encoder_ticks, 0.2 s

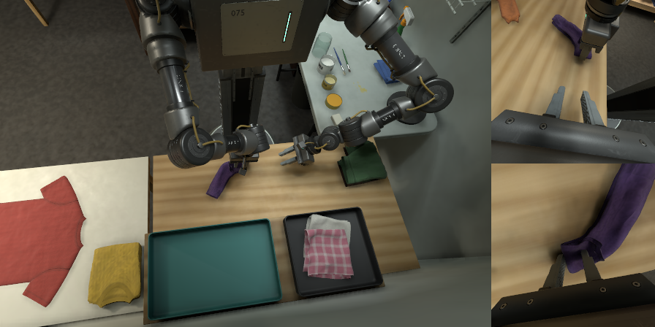R joints 70 -1 -123 102 -68 -24 16, 328 -70 817, 0 -10 -100, -4 -99 10, 31. L joints 67 41 -120 114 -14 -8 -130, 353 98 883, -3 -69 -72, -100 4 0, 31. Torso joints 864. Base. Camera 734 -165 1831, -37 11 -92, 16 99 5
2848,2042,651,3205,1277,1773,2233,31,2813,2518,681,3347,1888,1957,565,31,864,0,0,2048

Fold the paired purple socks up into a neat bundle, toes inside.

2846,2043,649,3201,1276,1776,2230,29,2813,2518,681,3347,1887,1958,565,31,864,0,0,2048
